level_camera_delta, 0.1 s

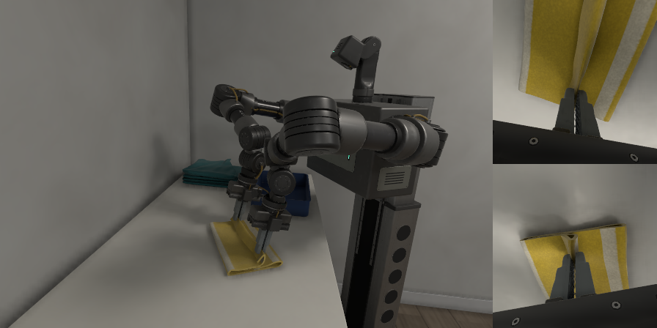R -18 457 935, -23 97 -8, 92 24 31, 4. L 54 457 736, -23 97 -8, 92 24 31, 4. Base. Camera 503, 1 27 96, 100 -3 0

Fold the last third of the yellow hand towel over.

R500500500501500499496 L500501500501500499496 B500500500
